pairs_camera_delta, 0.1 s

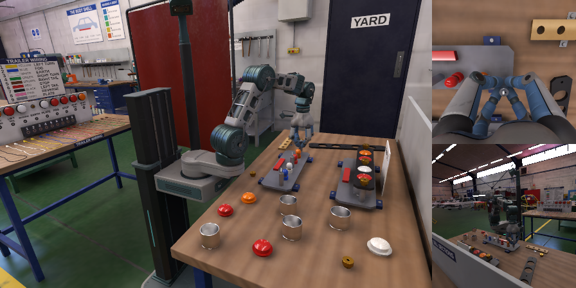R 415 -2 1215, 7 94 35, 96 -15 23, 11, tips 0 -15 156, 15 0 156, 0 15 156, -15 0 156. Base. Camera 524, -7 -93 -35

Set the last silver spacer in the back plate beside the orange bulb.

position x=+1 y=+10 z=+4 rotation rx=+0.1 ry=+0.0 rz=-0.1 grip=-11 thumb thumb_x=+0 thumb_y=+12 thumb_z=-6 index index_x=-19 index_y=+0 index_z=-12 middle middle_x=+0 middle_y=-19 middle_z=-12 ring ring_x=+20 ring_y=+0 ring_z=-12
